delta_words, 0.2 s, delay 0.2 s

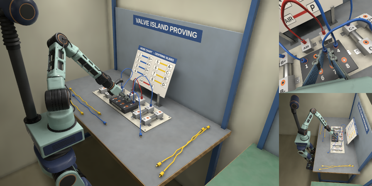R -78 828 1416, 58 74 33, 47 3 -88, 16. Base. Camera 899, 1 48 88, 100 -2 0

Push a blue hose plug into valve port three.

R left 1 down 14 near 1 tipnear 1 tipleft 1 close 15 B500500500
